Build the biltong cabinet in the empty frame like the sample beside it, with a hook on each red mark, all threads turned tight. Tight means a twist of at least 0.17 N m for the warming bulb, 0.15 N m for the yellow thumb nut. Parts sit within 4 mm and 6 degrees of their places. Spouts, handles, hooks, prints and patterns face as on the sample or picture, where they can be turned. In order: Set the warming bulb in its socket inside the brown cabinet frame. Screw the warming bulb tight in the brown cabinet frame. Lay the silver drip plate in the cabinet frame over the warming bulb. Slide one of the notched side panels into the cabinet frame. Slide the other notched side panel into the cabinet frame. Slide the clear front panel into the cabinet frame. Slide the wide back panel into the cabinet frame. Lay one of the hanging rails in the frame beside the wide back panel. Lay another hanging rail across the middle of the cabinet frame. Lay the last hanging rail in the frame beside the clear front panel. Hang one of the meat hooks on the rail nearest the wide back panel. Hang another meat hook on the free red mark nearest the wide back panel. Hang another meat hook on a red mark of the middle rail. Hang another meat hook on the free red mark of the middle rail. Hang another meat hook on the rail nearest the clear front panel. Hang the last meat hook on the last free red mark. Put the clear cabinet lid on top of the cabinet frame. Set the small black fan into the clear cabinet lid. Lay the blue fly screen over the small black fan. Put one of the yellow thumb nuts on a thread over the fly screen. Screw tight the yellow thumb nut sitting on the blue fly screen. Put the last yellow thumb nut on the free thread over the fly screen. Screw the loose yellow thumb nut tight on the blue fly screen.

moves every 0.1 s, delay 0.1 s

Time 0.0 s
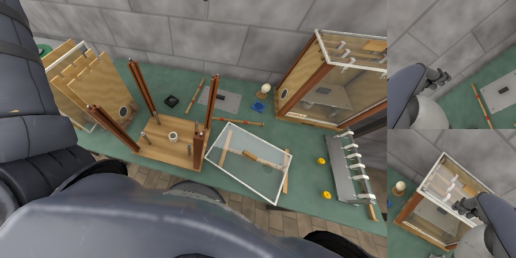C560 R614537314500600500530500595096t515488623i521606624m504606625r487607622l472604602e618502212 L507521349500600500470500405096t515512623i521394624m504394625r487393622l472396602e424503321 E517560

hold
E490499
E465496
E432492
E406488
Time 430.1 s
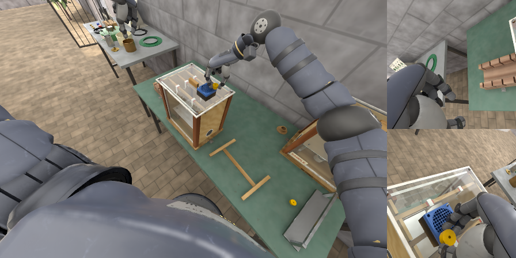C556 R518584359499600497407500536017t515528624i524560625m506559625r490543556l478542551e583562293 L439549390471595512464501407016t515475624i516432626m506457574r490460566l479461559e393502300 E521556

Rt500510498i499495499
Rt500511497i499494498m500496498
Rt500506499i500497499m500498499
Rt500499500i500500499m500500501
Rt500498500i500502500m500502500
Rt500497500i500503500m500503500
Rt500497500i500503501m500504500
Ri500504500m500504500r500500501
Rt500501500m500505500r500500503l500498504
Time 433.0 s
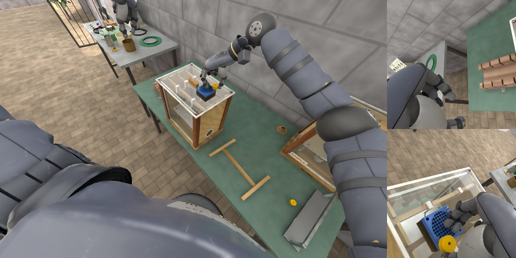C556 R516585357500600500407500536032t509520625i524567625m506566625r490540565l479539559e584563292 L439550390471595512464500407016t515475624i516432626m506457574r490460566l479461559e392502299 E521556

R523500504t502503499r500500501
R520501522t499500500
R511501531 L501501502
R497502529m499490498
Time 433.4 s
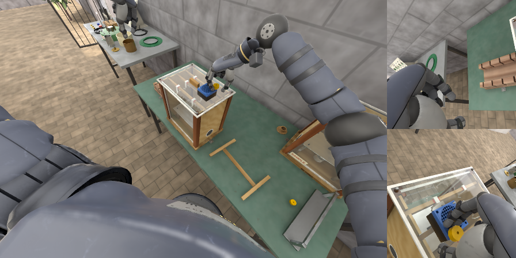C556 R522584358500600500406500535029t516528624i524568625m507575627r490540566l479539559e588563291 L439549390471595512464501407016t515475624i516432626m506457574r490460566l479461559e393502300 E521556

R486502515m500497499
R477500494i499498500m500500501
R480499478m500501500
R492499469
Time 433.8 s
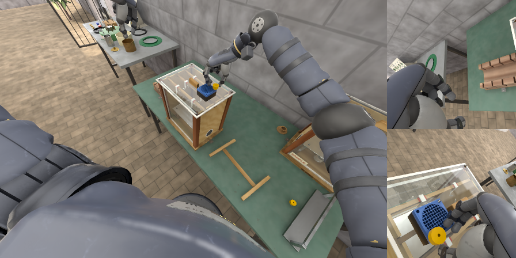C556 R517585363500600500407500536027t513525625i524567625m506566625r490540566l479539559e580561294 L439550390471595512464500407016t515475624i516432626m506457574r490460566l479461559e392502299 E521556

R505499472t509505500e523505489
R518499485t509509499 L500499498
R523499504t503503500 L499499499
R520501522t500501500m500499500 L500500501
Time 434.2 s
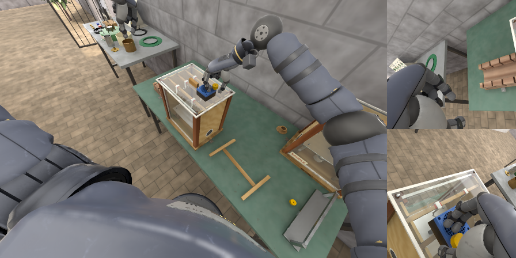C556 R519585354500600501407500536026t516526624i523567625m506568625r490540566l479539559e589564290 L439549390471595512464501407016t515475624i516432626m506457574r490460566l479461559e393502300 E521556

R511501530t498499500m499494499
R497502529m499490498 L502501502
R485501515i499494499m500496499
R477500494m500499500
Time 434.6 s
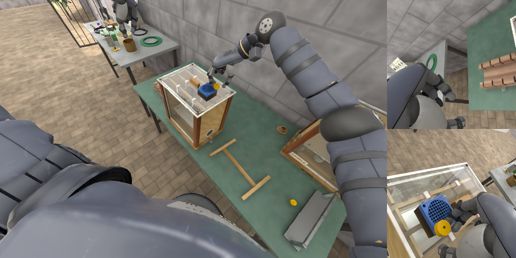C556 R522585363500600500407500536026t515527624i524569626m506567625r490540566l479539559e583561293 L439549390471595512464501407016t515475624i516432626m506457574r490460566l479461559e393502299 E521556

R480499478m500501500
R492499469t502501500
R505499472t510505500
R518499485t509509500
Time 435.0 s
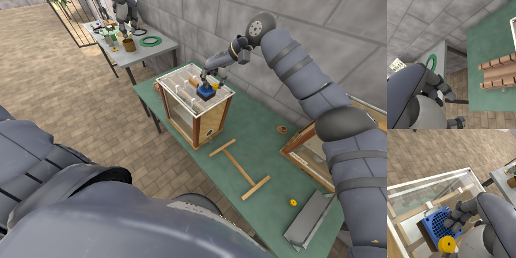C556 R516585357500600500407500536032t508520625i524567625m506566625r490540566l479539559e584563292 L439549390471595512464500407016t515475624i516432626m506457574r490460566l479461559e393502299 E521556

R523500504t502503500e511498495 L499500499
R520500522t499500500e498492502
R511501531
R497502529i499498500m499490498
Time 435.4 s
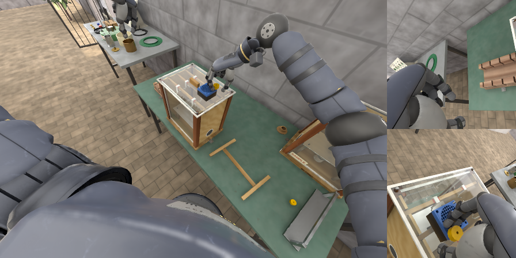C556 R522584358500600500406500535030t516527624i524569626m507575627r490540566l479539559e588563291 L439549390471595512464501407016t515475624i516432626m506457574r490460566l479461559e393502300 E521556

R486502515i498494499m500497500 L503500501
R477500494
R480499478i500500499m500501500
R492499469i500501500
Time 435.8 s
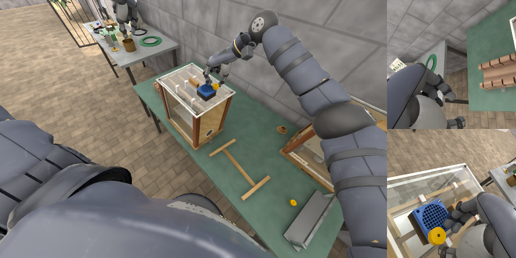C556 R517585363500600500407500536026t514525624i523566625m506566625r490540566l479539559e580561294 L439550390471595512464500407016t515475624i516432626m506457574r490460566l479461559e392502299 E521556

R505499472t509505500
R518499485t509509499
R516500502t502503500
R503500516
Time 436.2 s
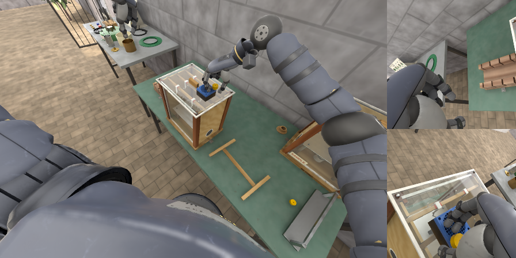C556 R519585354500600500407500536026t516526624i523568625m506568625r490540566l479539559e588564290 L439549390471595512464501407016t515475624i516432626m506457574r490460566l479461559e393502300 E521556

R495501519t498499500
R496501511m499497499
Rm500499500
hold
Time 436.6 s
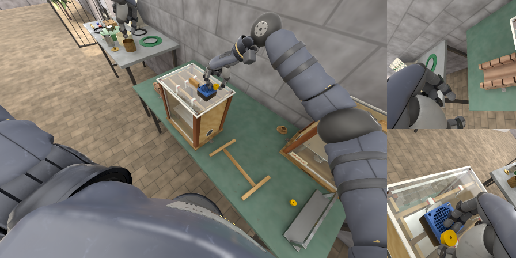C556 R519585359500600500407500536027t516525625i523567625m506567625r490540566l479539559e584563292 L439550390471595512464500407016t515475624i516432626m506457574r490460566l479461559e393502299 E521556

Rt499502500
R497500495e503499499
R491500485t500501500e508501496
R497499483
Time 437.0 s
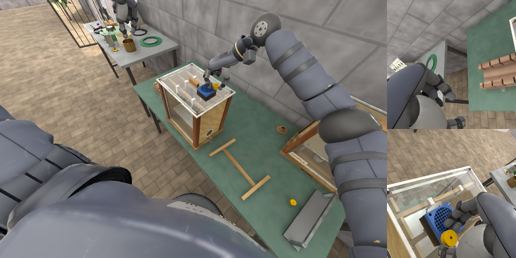C556 R518585358500600500407500536027t515526624i523567625m506567625r490540566l479539559e585563292 L439549390471595512464500407016t515475624i516432626m506457574r490460566l479461559e393502299 E521556

R513499490
R522500505
R520500521
R511501531
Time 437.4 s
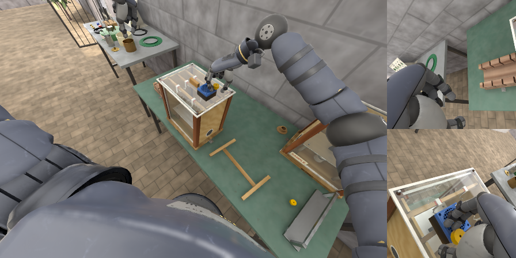C556 R521584355500600500407500535029t515527624i523567625m507573627r490540566l479539559e589564290 L439549390471595512464501407016t515475624i516432626m506457574r490460566l479461559e393502300 E521556

R497502530m499489497
R485502515i499492499
R476500494i500497500m500499500
R480498478i500499500m500501501
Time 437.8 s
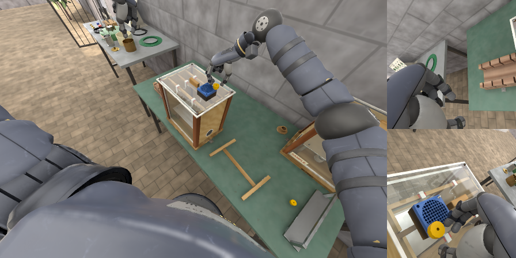C556 R520585364500600499407500536025t515527624i523568625m506566625r490540566l479539559e581561293 L439549390471595512464500407016t515475624i516432626m506457574r490460566l479461559e392502299 E521556

R492499469i500501500e519506491
R505499472t509505500m500501500
R517499485t509508500 L499499498
R523500504t502503500
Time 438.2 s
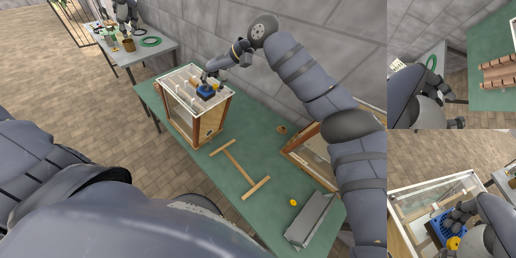C556 R516585355500600500407500536027t514525625i524567625m506567626r490540566l479539559e586563291 L439549390471595512464500407016t515475624i516432626m506457574r490460566l479461559e392502299 E521556

R520501522t499500500 L500501501
R511501531m499494499
R498502529m499490498
R486501514i499493499m499496499
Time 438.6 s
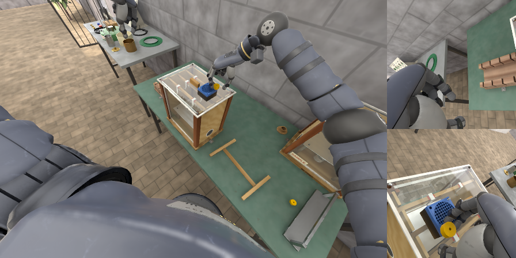C556 R523585361500600500406500535029t515527625i525573626m507569626r490540566l479539559e586562292 L439550390471595512464501407016t515475624i516432626m506457574r490460566l479461559e393502300 E521556

R476500494i500497500m500500499
R480499478i500499500m500501500
R492499469i500501500
R505499472t509505500
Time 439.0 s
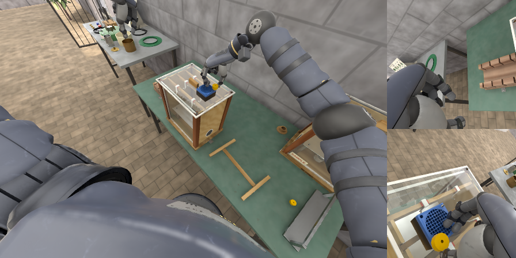C556 R516585361500600500407500536030t507522624i524566626m506566625r490540566l479539559e582562293 L439550390471595512464500407016t515475624i516432626m506457574r490460566l479461559e393502299 E521556

R518498485t508508499e521503489
R523499504t502503500e511497495
R520501522t500501500e497492503
R511502531t499499500e485490509
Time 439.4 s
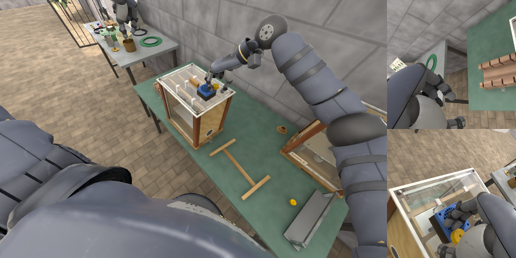C556 R521584355500600500407500535028t516527624i524567626m507573627r490540566l479539559e589564290 L439549390471595512464501407016t515475624i516432626m506457574r490460566l479461559e393502300 E521556

R498502529m499490498e477491512
R486502515i498493499m500496499
R476500495m500499500
R480498478i500499500m500501500
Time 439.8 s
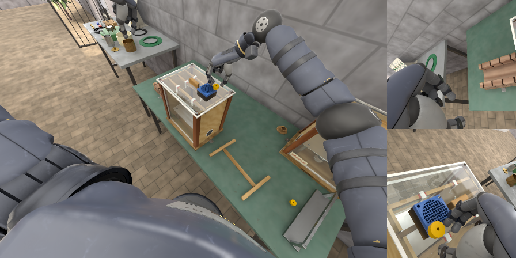C556 R520585364500600499407500536026t515526624i524568626m506566625r490540566l479539559e581560293 L439550390471595512464500407016t515475624i516432626m506457574r490460566l479461559e392502299 E521556

R492499469
R505499471t508506500i500501500m500501500
R518499485t507509499
R523500505t502503500
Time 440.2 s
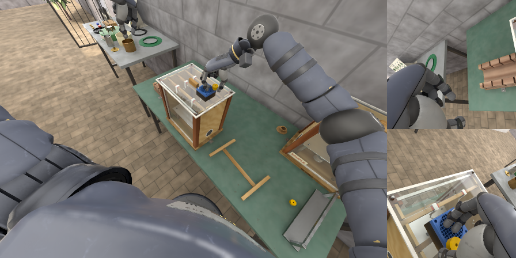C556 R516585355500600500407500536027t514524624i524567625m506567625r490540566l479539559e586563291 L439550390471595512464500407016t515475624i516432626m506457574r490460566l479461559e392502299 E521556

R520501522t499500500
R511502530t499499500m499494499
R498502529m499490498
R486502515i499493499m500497499
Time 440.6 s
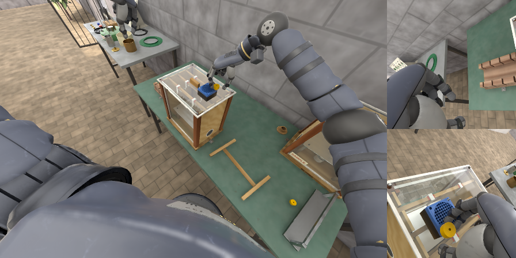C556 R523584361500600500406500535029t515527624i525573626m506569626r490540566l479539559e586562292 L439550390471595512464501407016t515475624i516432626m506457574r490460566l479461559e393502300 E521556

R477500494i500497500
R480499478i500499500m500501500e507503497
R492499469i500501500
R505499472t508505501
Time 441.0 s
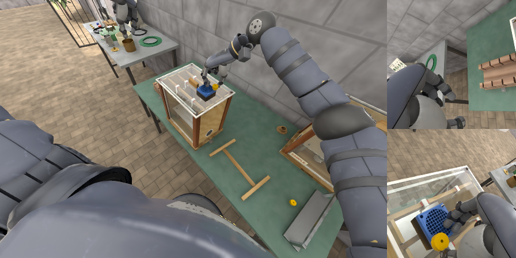C556 R516585361501600500407500536029t508522624i524566626m506566625r490540566l479539559e582561293 L439550390471595512464500407016t515475624i516432626m506457574r490460566l479461559e393502299 E521556

R518499485t508508500
R523499504t502503500
R520501522t500500499m500499500
R511502531t499499500m499494499
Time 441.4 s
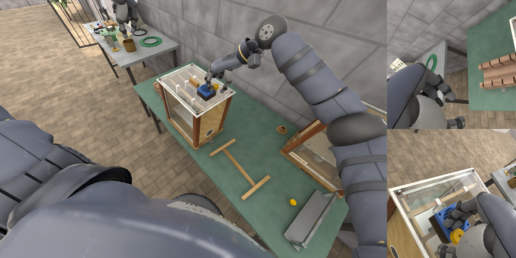C556 R521584355500600500406500535028t516527625i524567625m507573626r490540566l479539559e589564290 L439549390471595512464501407016t515475624i516432626m506457574r490460566l479461559e393502300 E521556

R498502529m499490498
R485501514i498493499m500497499
R476499494
R480499478i500499500m500501500
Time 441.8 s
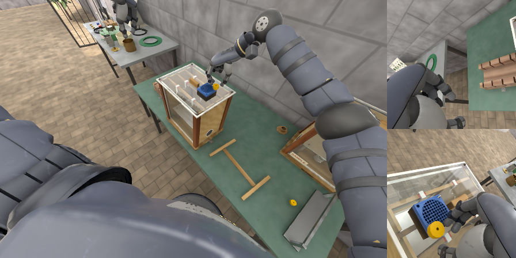C556 R520585364500600499407500536026t515526625i524568625m506566625r490540566l479539559e581561293 L439550390471595512464500407016t515475624i516432626m506457574r490460566l479461559e392502299 E521556

R492499469e519506491
R505499472t508506500
R518499485t508509499
R523500504t502503499
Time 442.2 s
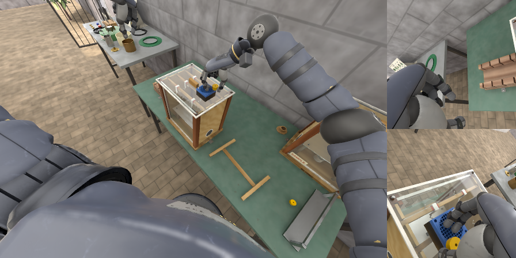C556 R516585355500600500407500536027t514524625i524567625m506567625r490540566l479539559e586563291 L439550390471595512464500407016t515475624i516432626m506457574r490460566l479461559e392502299 E521556

R520501522t500500499
R511501531t499499500m499494499
R498502529m499490498
R486502515i498494499m500496499
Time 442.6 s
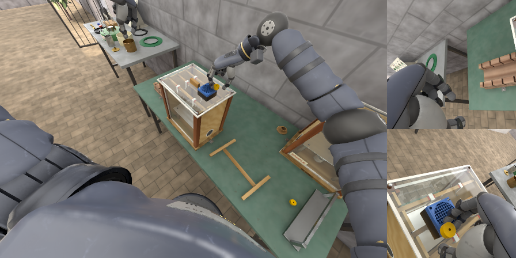C556 R523584361500600500406500535029t516527624i525572626m507569626r490540566l479539559e586562292 L439550390471595512464501407016t515475624i516432626m506457574r490460566l479461559e393502300 E521556

R477500495m500500499
R480499478m500501500
R492499469t501501500
R502499477t508505500i500501500
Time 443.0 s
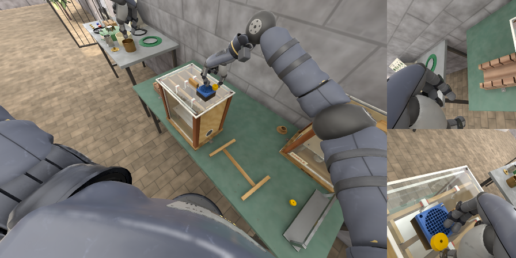C556 R516585361500600500407500536029t508522624i523567625m506566625r490540566l479539559e582562293 L439550390471595512464500407016t515475624i516432626m506457574r490460566l479461559e392502299 E521556

R509499500t508508499e506497498
R509500514t502503500
R505500511t500501500
Rt499499500
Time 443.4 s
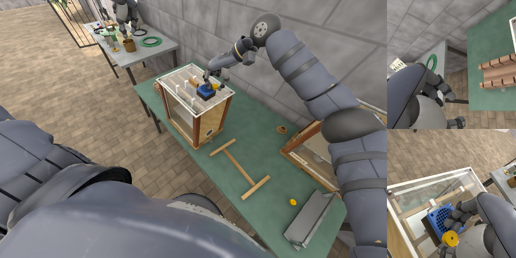C556 R518585359500600500407500536025t516527624i523567625m506567625r490540566l479539559e585562292 L439549390471595512464501407016t515475624i516432626m506457574r490460566l479461559e392502300 E521556

Rt499500500
Rt499500500
hold
Rt500504500i500496500m500496500
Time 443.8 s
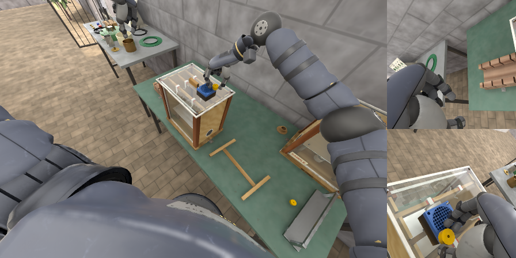C556 R519584359500600500407500536026t515526624i523567625m506567625r490540566l479539559e585562292 L439549390471595512464501407016t515475624i516432626m506457574r490460566l479461559e392502300 E521556

R500502500t500505500i500495500m500495500
R500502499t500505500i500495500m500495500
Rt500499500i500495500m500495500
Ri500499500m500495500
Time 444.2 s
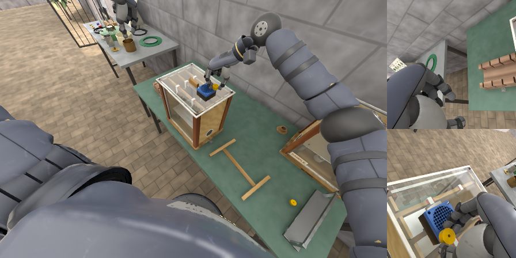C556 R519585359500600500407500536020t515529625i523564626m506562625r490540566l479539559e585562292 L439549390471595512464500407016t515475624i516432626m506457574r490460566l479461559e392502299 E521556

Rt501508498i500496499m500498499r500500499
R500501499500501500500t502522494i499491497m499494497r500500497l500500498
R501500499500508500500t503531488i498487495m499490494l500500497
R500500500500517500500t503526491i498489496r500500497l501500497
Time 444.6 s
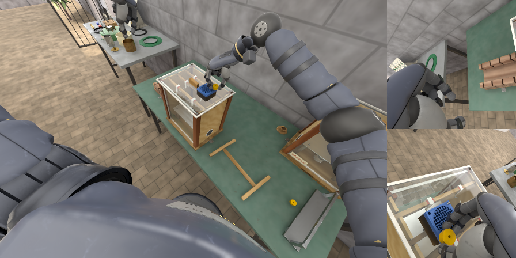C556 R519585359500600500407500536017t515529624i524562625m506560625r490540565l479539559e585562292 L439550390471595512464500407016t515475624i516432626m506457574r490460566l479461559e393502299 E521556

R499500500500526500500t504526490i498488495r500500497l501501497
R499500501500534500500t504527489i498487495m500489495r500500497
R499500501500538500500t504528489r500500497l500500498
R500499501501538500500t504531487i497486495m500488494r500500497l500500498
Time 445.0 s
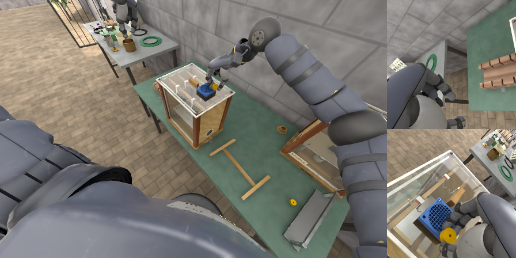C556 R519585359500600500426501567015t515531624i524561625m506560624r490540561l479540555e589562290 L439549390471595512464500407016t515475624i516432626m506457574r490460566l479461559e392502300 E521556

R500500500500538500500i497485495m500487494l500500498
R500500501500539500500r500501497l500501498
R500500501500539500500t505531487i497485494m499487494
R500500501500538499500
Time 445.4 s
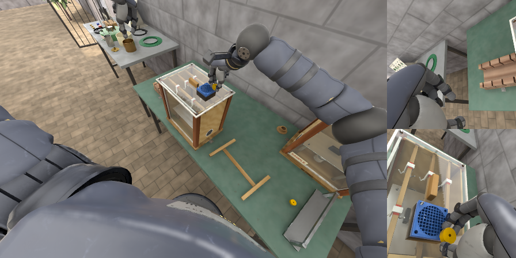C556 R519585359500600500474500597014t514531624i525561625m507560625r491540558l479540553e589559291 L439549390471595512464500407016t515475624i516432626m506457574r490460566l479461559e392502300 E521556

R500500501500539499500i496485494r499501499l500501499e475491512
R500500500500538500500
R500500500500531500500e478489509
R501500500499522499500r500502499e485482506
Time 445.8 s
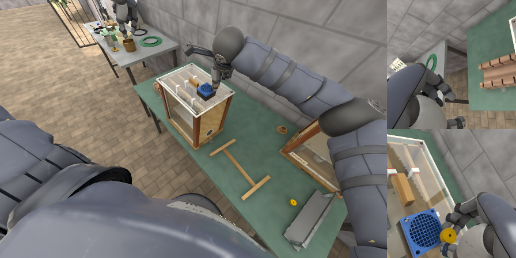C556 R519585359500600501529500596014t514531624i524561625m506560625r490542557l478541551e580557295 L439549390471595512464500407016t515475624i516432626m506457574r490460566l479461559e393502300 E521556

R501499500499512499500
hold
hold
hold
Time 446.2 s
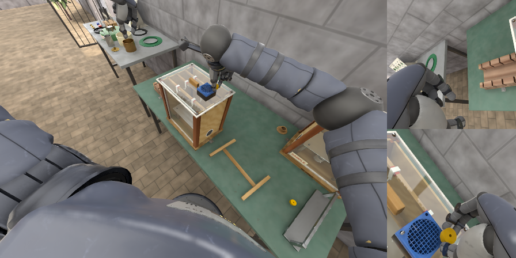C556 R519585359501600500549500587014t514531624i524561625m506560625r490543556l478541551e576552297 L439550390471595512464500407016t515475624i516432626m506457574r490460566l479461559e393502299 E521556

hold
R500500499500502500500t503516495i498492497m500493497e499494501
R500500499500504500500t500499500i500499500m500499500e497492501
R500500500500506500500t500499500i500501500m500501500e496492501
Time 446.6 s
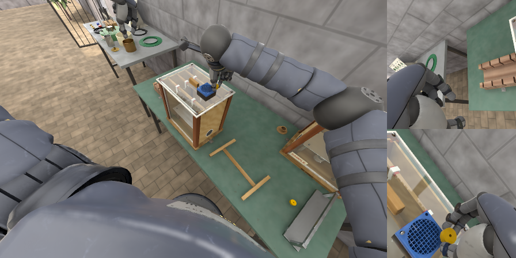C556 R519585359501600500549500587015t514531624i524562625m506560625r490543556l478541551e575551297 L439550390471595512464500407016t515475624i516432626m506457574r490460566l479461559e393502299 E521556

R500500500500507500500t500498500i500502500m500502500
R500500499500506500500t501497500i500504500m500504500e496491501
R500500499500505500500t501497500i500504500m500504500
hold
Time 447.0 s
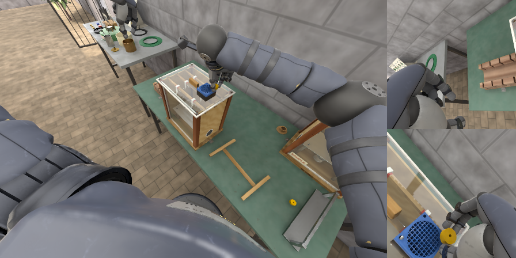C556 R519586359500600500557500582021t513528624i524564625m506563625r490543556l478541551e574548297 L439550390471595512464500407016t515475624i516432626m506457574r490460566l479461559e393502299 E521556

Rm500502500r500500503l501498503
Rt501500500r500498506l500498505
Rr500496505l500499504
R499499502r500498505l500500502e499496500
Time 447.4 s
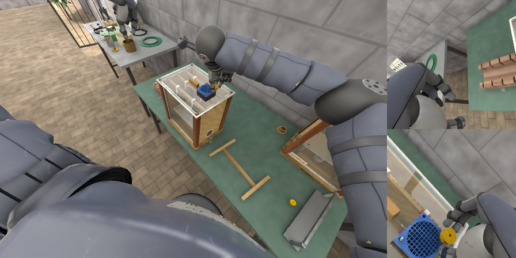C556 R519586359501600500559500581026t514526624i524567625m506566625r490543559l479540554e573548297 L439550390471595512464500407016t515475624i516432626m506457574r490460566l479461559e392502300 E521556

R492499509r500501503l500500502e489486502
R484498514500500501500r500501503e481480503
R485498500r500500502e488480501
R492498482l501500502e505488497
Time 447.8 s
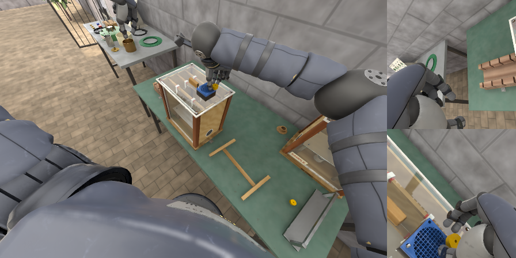C556 R516585362500600500559500581026t515526624i524567625m506567625r490541564l478540557e569543298 L439550390471595512464500407016t515475624i516432626m506457574r490460566l479461559e392502300 E521556

R509499475r500499501e520495494
R524500478
R532501489m498489498r500500501l500500501
R529500502m499488497
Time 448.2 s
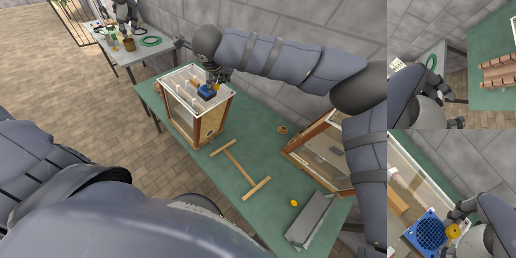C556 R518584355499600501558500582032t515526624i526570626m507576627r490540566l479539559e576539295 L439550390471595512464500407016t515475624i516432626m506457574r490460566l479461559e393502298 E521556

R513500516i497494499m500496499
R494500525i499498500m500501500
R477501521
R469501510t504503500i500501500
